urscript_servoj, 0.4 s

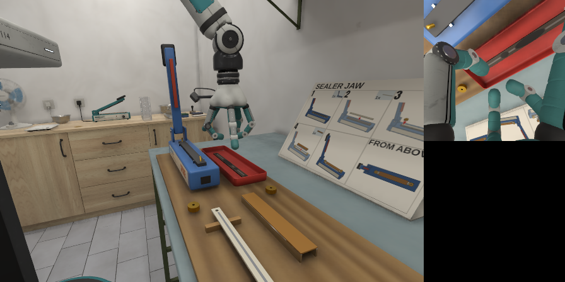R joints 7 60 84 0 36 -14, 651 -73 122, 0 0 -100, 99 11 0, 33, tips 0 -24 133, 112 -36 130, 14 20 133, -14 20 133, -111 -36 131. Torso joints 868. Camera 473 -615 266, 22 94 -25, 97 -24 -4
servoj([0.1277, 1.0437, 1.4687, 0.0087, 0.6298, -0.2445])
rq_move(202)
set_thumb([0.000, -0.024, 0.133])
set_index([0.112, -0.036, 0.130])
set_middle([0.014, 0.020, 0.133])
set_ring([-0.014, 0.020, 0.133])
set_little([-0.111, -0.036, 0.131])
set_torso([0.868])

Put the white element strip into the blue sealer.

servoj([0.3325, 1.0311, 1.4971, 0.0044, 0.6164, -0.4454])
set_index([0.113, -0.036, 0.130])
set_ring([-0.014, 0.019, 0.133])
set_little([-0.114, -0.037, 0.128])
